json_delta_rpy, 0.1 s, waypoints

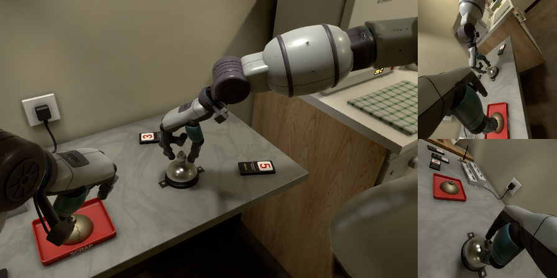R 742 -309 79, 1 -1 -100, 89 46 0, 17, tips 22 32 153, 23 84 155, 9 54 92. L 671 7 187, 32 -1 -95, -15 99 -6, 38, tips 22 -18 153, 22 -99 155, 8 -54 93. Camera 244 200 640, 51 -64 -58, -77 -64 2

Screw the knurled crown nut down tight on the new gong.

{"right": {"position": {"x": 1.0, "y": 0.2, "z": -0.2}, "rotation": {"roll": 0.4, "pitch": 0.1, "yaw": 8.1}, "thumb": {"thumb_x": -0.1, "thumb_y": -0.5, "thumb_z": 0.0}, "index": {"index_x": 0.1, "index_y": 0.1, "index_z": 0.0}, "middle": {"middle_x": 0.0, "middle_y": -0.3, "middle_z": -0.3}}, "left": {"position": {"x": 0.0, "y": -0.2, "z": 0.0}, "thumb": {"thumb_x": 0.0, "thumb_y": -0.1, "thumb_z": 0.0}, "index": {"index_x": 0.0, "index_y": -0.7, "index_z": 0.0}, "middle": {"middle_x": 0.0, "middle_y": 0.0, "middle_z": 0.1}}}
